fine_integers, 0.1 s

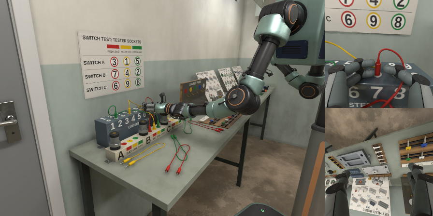R 428 -294 223, 42 -15 -89, -6 98 -19, 126, tips 0 -75 146, 12 74 147, -12 74 147. L 598 489 145, 94 34 -1, 34 -94 -1, 16, tips 0 18 130, 12 -15 130, -12 -15 131. Base. Camera -306 993 420, 79 -54 -28, -56 -83 1
42816,-29380,22282,-1326,27002,-2468,12610,0,-7490,14558,1152,7365,14673,-1151,7365,14673,59807,48880,14517,-20449,-3452,-20196,1581,0,1764,12971,1151,-1535,13046,-1152,-1520,13063,0,0,0

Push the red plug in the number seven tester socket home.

42825,-29286,22300,-1323,26985,-2466,12610,0,-7487,14559,1151,7361,14675,-1152,7361,14675,57683,48271,14577,-20450,-3575,-20276,1692,0,1787,12983,1151,-1511,13053,-1151,-1720,13163,-2,6,2
